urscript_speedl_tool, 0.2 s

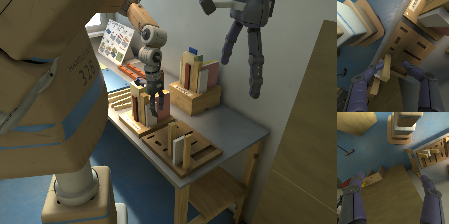R 138 203 455, 0 100 0, -16 0 99, 126, tips 0 -74 146, 0 74 147. L -34 575 889, 12 99 -4, 33 0 94, 40, tips 0 29 146, 0 -28 147. Base. Camera 779, 1 55 84, 100 -1 0

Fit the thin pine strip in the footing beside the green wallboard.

speedl(in_tool([0.000, 0.000, 0.000, 0.00, 0.00, 0.00]), a=5) # right
rq_move(0) # right
set_thumb([0.000, 0.000, 0.000]) # right
set_index([0.000, 0.000, 0.000]) # right
speedl(in_tool([-0.250, -0.113, 0.025, 0.17, -0.04, 1.11]), a=5) # left
rq_move(174) # left
set_thumb([0.000, 0.000, 0.000]) # left
set_index([0.000, 0.000, 0.000]) # left
set_base([0.000, 0.000, 0.00])
